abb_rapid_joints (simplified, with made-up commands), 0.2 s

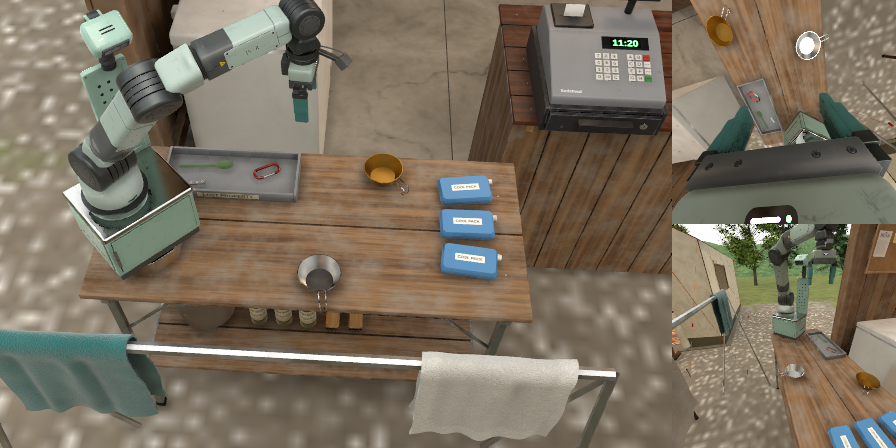R joints -11 33 72 68 -31 99 -145, 296 348 542, 0 1 -100, 64 -76 -1, 94. Camera 1182 -357 1610, -44 40 -80, 66 75 0
MoveAbsJ [-11.5,32.7,72.4,68.2,-31.3,98.7,-145.0], v10, fine, tool0;
g_MoveTo 94.0;

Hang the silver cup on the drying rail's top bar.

MoveAbsJ [-8.9,32.3,73.0,71.4,-30.9,96.3,-145.3], v80, fine, tool0;
g_MoveTo 54.0;
